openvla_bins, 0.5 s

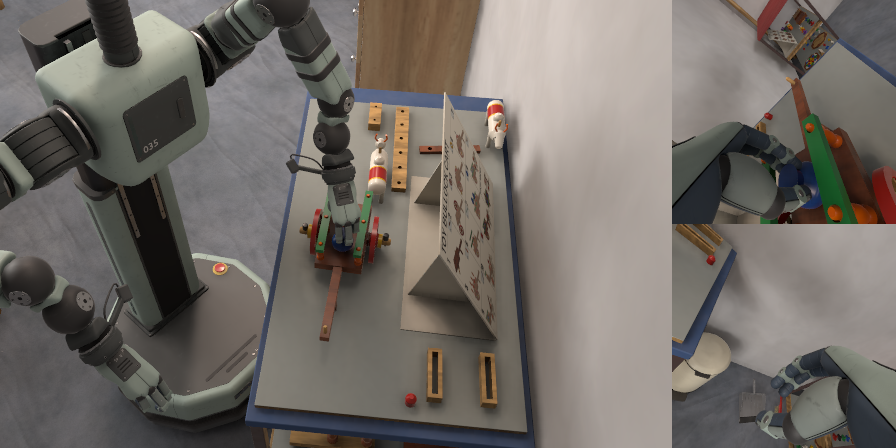R -290 272 1039, 5 66 75, 81 42 -42, 24, tips 13 21 105, 20 57 105, 6 58 105, -8 34 55. L 12 22 1312, 6 65 76, -22 -73 64, 15, tips 13 -22 105, 21 -48 105, 5 -52 105, -9 -35 50. Base. Camera 1171, 2 -62 -78

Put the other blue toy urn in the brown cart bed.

128 128 128 128 128 128 77 128 128 128 128 128 128 128 128 128 128 128 128 128 128 128 128 128 128 91 128 134 128 128 120 128 128 122 128 128 129 129 128 128 128
